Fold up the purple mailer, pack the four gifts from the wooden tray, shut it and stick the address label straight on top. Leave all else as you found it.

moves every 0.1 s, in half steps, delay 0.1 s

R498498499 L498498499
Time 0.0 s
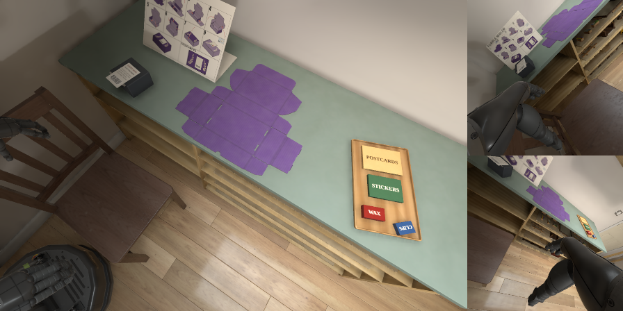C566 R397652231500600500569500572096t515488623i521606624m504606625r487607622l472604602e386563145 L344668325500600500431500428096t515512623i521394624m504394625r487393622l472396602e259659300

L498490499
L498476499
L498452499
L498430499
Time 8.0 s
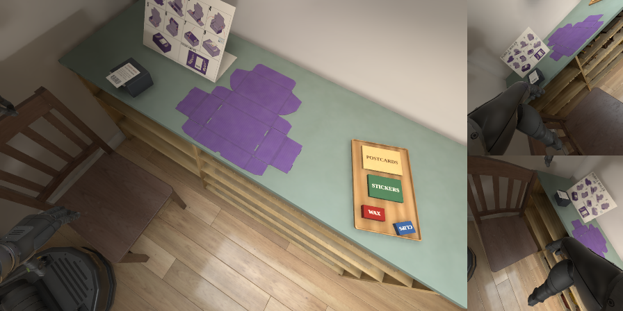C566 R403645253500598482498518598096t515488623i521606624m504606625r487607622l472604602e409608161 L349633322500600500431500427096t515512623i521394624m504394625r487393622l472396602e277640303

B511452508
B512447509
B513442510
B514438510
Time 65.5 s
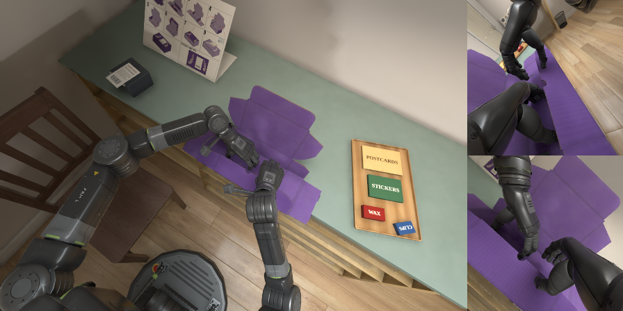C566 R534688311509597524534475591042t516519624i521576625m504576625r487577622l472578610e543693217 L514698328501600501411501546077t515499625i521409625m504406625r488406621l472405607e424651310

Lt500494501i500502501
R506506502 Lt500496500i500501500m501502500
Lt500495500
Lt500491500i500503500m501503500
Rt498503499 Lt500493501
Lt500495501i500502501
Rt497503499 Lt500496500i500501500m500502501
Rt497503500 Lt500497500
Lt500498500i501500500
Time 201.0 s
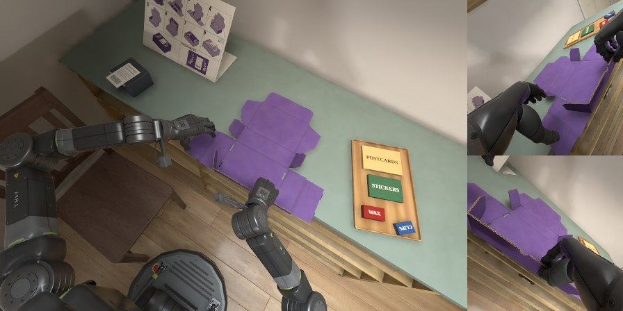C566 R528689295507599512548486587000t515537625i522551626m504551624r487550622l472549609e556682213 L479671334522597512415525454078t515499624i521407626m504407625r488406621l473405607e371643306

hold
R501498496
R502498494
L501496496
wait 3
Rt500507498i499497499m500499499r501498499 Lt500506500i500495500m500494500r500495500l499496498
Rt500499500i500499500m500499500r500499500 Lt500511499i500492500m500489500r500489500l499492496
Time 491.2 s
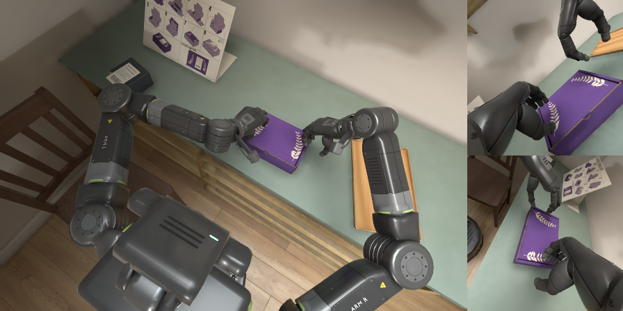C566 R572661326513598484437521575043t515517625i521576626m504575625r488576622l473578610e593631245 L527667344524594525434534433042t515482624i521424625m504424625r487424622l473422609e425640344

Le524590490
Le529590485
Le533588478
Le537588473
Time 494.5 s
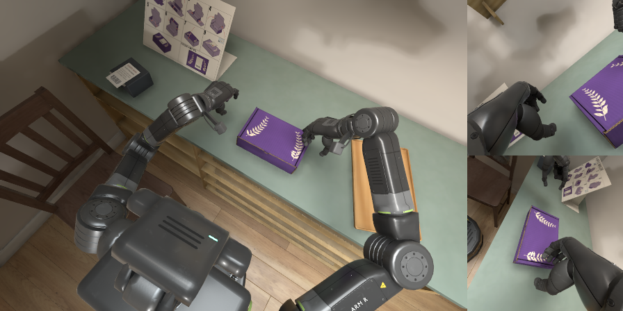C566 R572661326513598484437521575043t515517625i521576626m504575625r488576622l473578610e593631244 L501660367526591532443541429030t515484625i515422625m506456575r490460566l479461560e425685332

L413476573507490496500t501493499i501509499m500500499r500500499l500500499
L412476575505490495500t500499500i500501500r499500500l500500499
L412476571508492494500l501500500
L411480564508492494500m500500501l500500501
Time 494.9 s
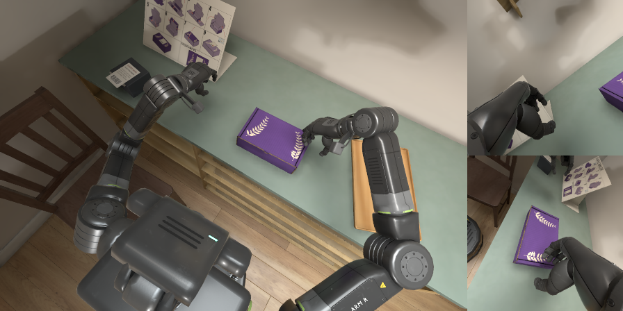C566 R572661326513598484437521575043t515517625i521576626m504575625r488576622l473578610e593631244 L483655383526589538449546427024t515480624i515427625m506456574r490460566l479461559e411683331

L405488550512492495500
L398500531514494494500r501500500
L393512511518494495500
L388518498520496495500l501500500
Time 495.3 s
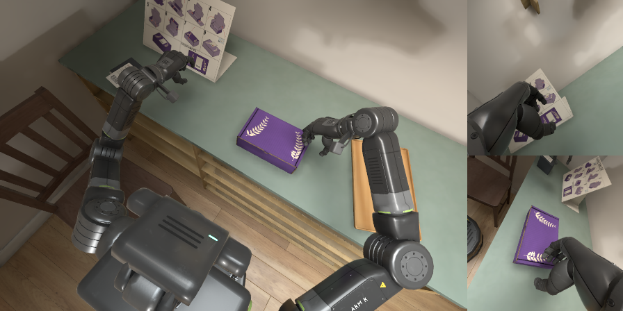C566 R572661326513598484437521575043t515517625i521576626m504575625r488576622l473578610e593631244 L464654393528584546455554429026t515482625i515425625m506456575r490460566l478461560e397684326

L386522491522496496500
L386524491523498494500
L388526491521498493500e468554408
L386526491521496493500e481552412
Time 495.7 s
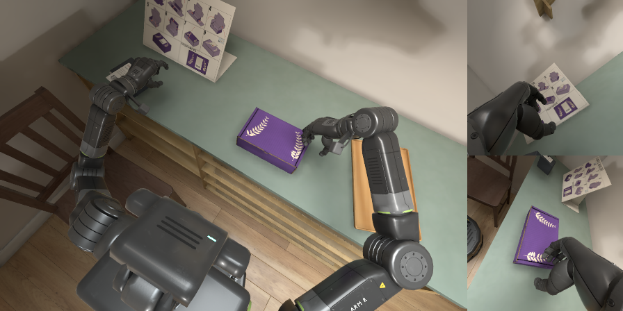C566 R572661326513598484437521575043t515517625i521576626m504575625r488576622l473578610e593631245 L441658392531574559458567438026t515482625i515425625m506456575r490460566l479461560e382692308

L386526493520496495500e488544416
L384524492522496496500
L384524490522496496500
L384526490523496494500
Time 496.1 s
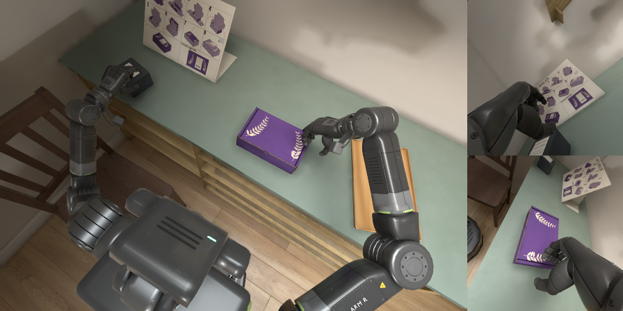C566 R572660326513598484437521575043t515517625i521576626m504575625r488576622l473578610e593631245 L417663391532563571463577448026t515482625i515425625m506456575r490460566l479461560e379701291

L386524493521496493500
L386524493521496493500e520526474
L391528494523498494500
L401534497523498494500
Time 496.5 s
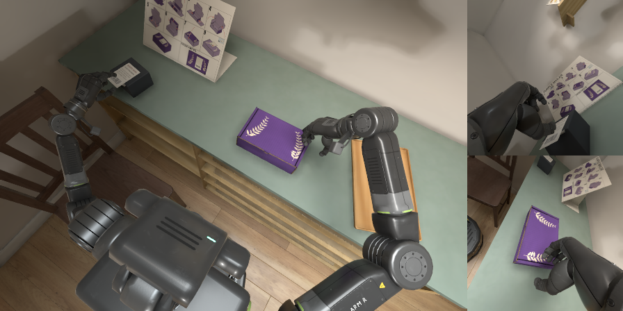C566 R572661326513598484437521575043t515517625i521576626m504575625r488576622l473578610e593631245 L394668390532551580468585459026t515482625i515425625m506456575r490460566l479461560e380705280

L423544507523498492500
L453560518522498488500
L481564524518498486500
L498552520513498489500
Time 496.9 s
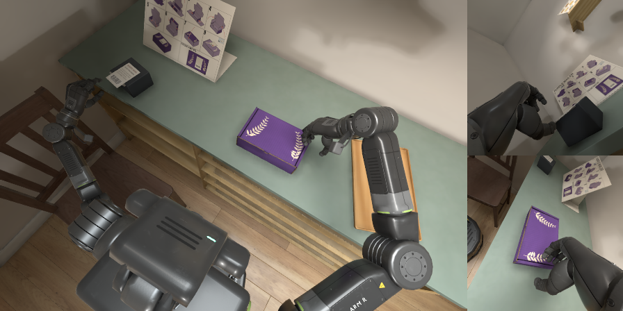C566 R572660326513598484437521575043t515517625i521576626m504575625r488576622l473578610e593631245 L380678393535535587475593472026t515482625i515425625m506456575r490460566l479461560e389711284

L505530512508500494500
L503512503505500497500
hold
hold
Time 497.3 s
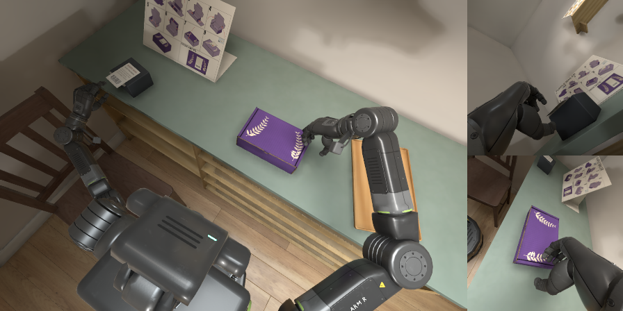C566 R572661326513598484437521575043t515517625i521576626m504575625r488576622l473578610e593631245 L380684396536529589479595478026t515482625i515425625m506456575r490460566l479461560e396713288

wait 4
L501496496
hold
hold
hold
L503496503
L506496508
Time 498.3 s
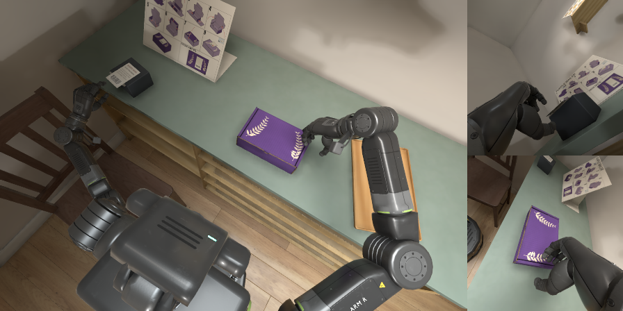C566 R572661326513598484437521575043t515517625i521576626m504575625r488576622l473578610e593631245 L380684395536529589479595477026t515482625i515425625m506456575r490460566l479461560e396713287

L510494515
L512494518
L514492525
L515494527
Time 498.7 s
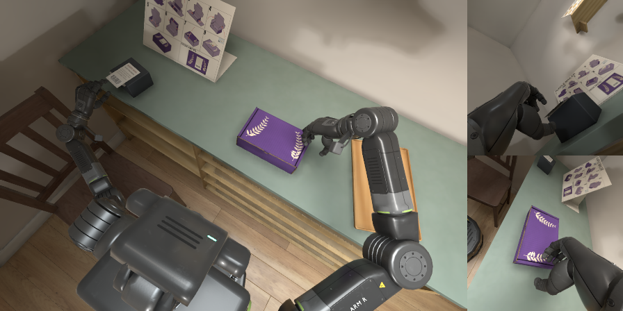C566 R572661326513598484437521575043t515517625i521576626m504575625r488576622l473578610e593631245 L382683398536529589479595477026t515482625i515425625m506456575r490460566l479461560e397712290

L516494525
L512494522
L510494517
L507494510
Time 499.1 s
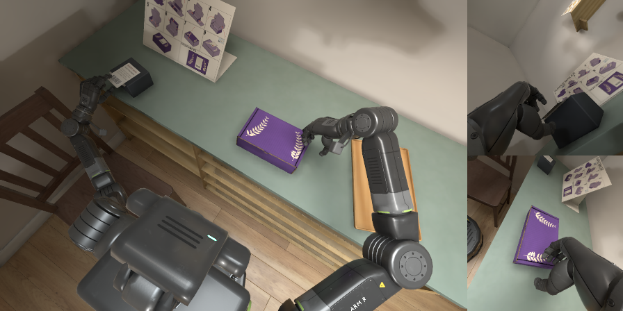C566 R572661326513598484437521575043t515517625i521576626m504575625r488576622l473578610e593631245 L385683404536529589479595477026t515482625i515425625m506456575r490460566l479461560e398711294

L503496503
hold
hold
hold
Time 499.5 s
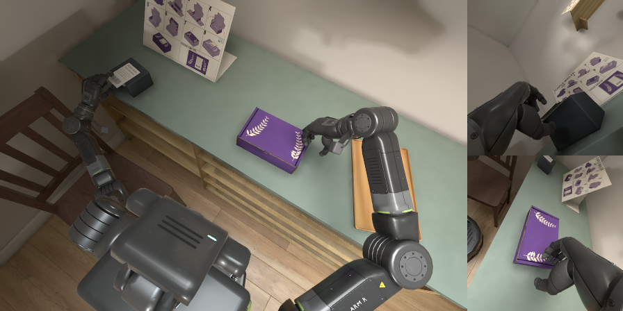C566 R572661326513598484437521575043t515517625i521576626m504575625r488576622l473578610e593631245 L385683406536529589479595477026t515482625i515425625m506456575r490460566l479461560e398711295

Lt500495500i500505500
hold
Lt500495500i500505500
Lt500495500i500505500
Lt500496500i500505500
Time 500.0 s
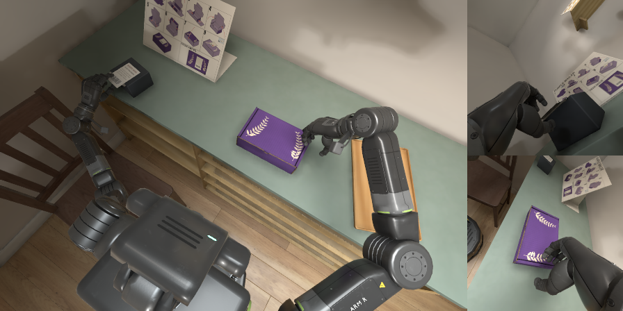C566 R572661326513598484437521575043t515517625i521576626m504575625r488576622l473578610e593631245 L385683406536529589479595477019t515477625i515430625m506456575r490460566l479461560e398711295

Lt500495500i500505500
Lt500495500i500505500
Lt500495500i500505500
Lt500495500i500505500
